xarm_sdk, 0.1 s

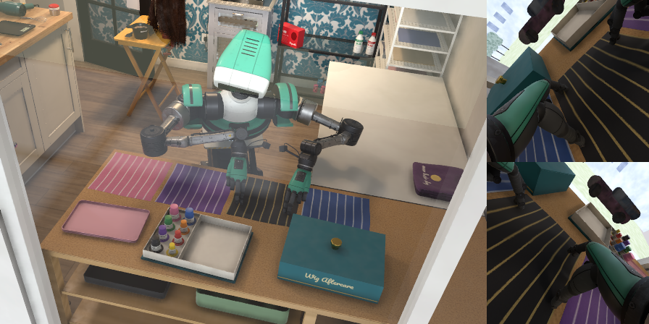R 499 -44 820, 1 -1 -100, 98 -20 2, 96, tips 15 -12 123, 24 106 124, 6 106 125, -10 40 66, -22 39 59. L 572 147 818, 0 0 -100, -85 52 0, 96, tips 15 13 123, 24 -105 124, 6 -106 125, -9 -41 66, -22 -39 59. Base. Camera 1880 -330 1993, -79 17 -59, 16 99 7
right.set_servo_cartesian([499.1, -44.4, 820.2, 179.1, 0.3, 78.5])
right.set_gripper_position(850)
right.move_thumb(14.7, -11.9, 122.8)
right.move_index(23.6, 105.8, 124.3)
right.move_middle(6.4, 106.4, 125.3)
right.move_ring(-10.1, 40.1, 65.9)
right.move_little(-21.8, 39.0, 59.2)
left.set_servo_cartesian([572.4, 146.5, 817.5, -179.7, 0.1, -121.5])
left.set_gripper_position(850)
left.move_thumb(15.0, 12.6, 122.8)
left.move_index(24.2, -105.3, 124.2)
left.move_middle(6.4, -106.1, 125.3)
left.move_ring(-9.5, -40.6, 66.1)
left.move_little(-21.7, -39.4, 59.1)
base.move(0.0, 0.0, 0.0)

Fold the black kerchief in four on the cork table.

right.set_servo_cartesian([499.4, -44.3, 813.3, 179.1, 0.3, 78.5])
right.move_thumb(14.8, -11.8, 122.8)
right.move_index(24.2, 105.4, 124.6)
right.move_middle(6.5, 106.2, 125.4)
right.move_ring(-10.1, 40.0, 65.9)
right.move_little(-21.5, 38.6, 59.7)
left.set_servo_cartesian([572.3, 146.7, 812.8, -179.7, 0.1, -121.5])
left.move_thumb(15.2, 12.6, 122.5)
left.move_index(24.2, -105.7, 125.0)
left.move_middle(6.3, -106.0, 125.4)
left.move_ring(-9.5, -40.6, 66.3)
left.move_little(-21.5, -39.4, 59.1)
